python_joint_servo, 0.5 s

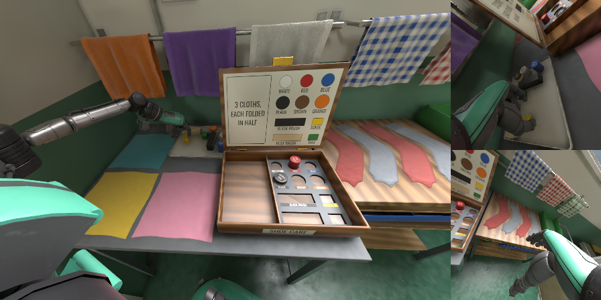R joints 50 113 -18 122 105 -68 24, 404 -377 339, 0 0 -100, 100 0 0, 96, tips 15 -12 123, 21 106 124, 4 106 125, -13 107 122, -28 104 102. L joints 76 80 -77 78 120 -51 -67, 536 475 89, 16 7 -98, -67 74 -6, 26, tips 15 -19 124, 15 -76 126, 6 -43 74, -10 -40 66, -21 -39 59. Torso joints 233. Base. Head 26 35. Camera 138 39 490, 65 35 -68, 43 -90 -6
right.servo_j([0.879, 1.977, -0.310, 2.127, 1.826, -1.195, 0.425])
right.gripper.move(0.096)
right.move_thumb(0.015, -0.012, 0.123)
right.move_index(0.021, 0.106, 0.124)
right.move_middle(0.004, 0.106, 0.125)
right.move_ring(-0.013, 0.107, 0.122)
right.move_little(-0.028, 0.104, 0.102)
left.servo_j([1.325, 1.404, -1.336, 1.366, 2.093, -0.898, -1.172])
left.gripper.move(0.026)
left.move_thumb(0.015, -0.019, 0.124)
left.move_index(0.015, -0.076, 0.126)
left.move_middle(0.006, -0.043, 0.074)
left.move_ring(-0.010, -0.040, 0.066)
left.move_little(-0.021, -0.039, 0.059)
torso.move(0.233)
base.move(0.000, 0.000, 0.000)
head.move(0.451, 0.619)

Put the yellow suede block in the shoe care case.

right.servo_j([0.880, 1.977, -0.310, 2.128, 1.827, -1.196, 0.425])
left.servo_j([1.359, 1.159, -1.369, 0.903, 2.214, -1.032, -1.487])
left.move_thumb(0.015, -0.018, 0.124)
left.move_index(0.015, -0.075, 0.126)
left.move_little(-0.022, -0.039, 0.059)
base.move(0.000, 0.000, 0.001)
